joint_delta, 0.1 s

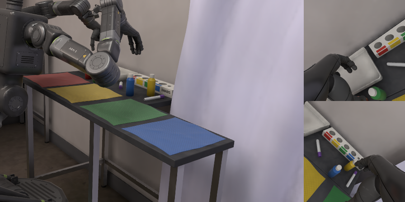R joints -4 75 59 135 89 -103 33, 320 -389 209, 0 0 -100, 100 0 0, 96, tips 15 -12 123, 21 106 124, 4 106 125, -13 107 122, -28 104 102. L joints 111 7 -82 103 66 -95 86, 458 -85 176, 0 0 -100, -99 13 0, 65, tips 15 -7 124, 24 -86 125, 6 -88 125, -10 -40 66, -22 -39 60. Torso joints 192. Base. Camera -780 -1423 445, 75 60 -28, 64 -77 7

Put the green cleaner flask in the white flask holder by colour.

R499500499500499501500500 L480498486531481507521501t500501500i500499500m500501500r500499500l500500500
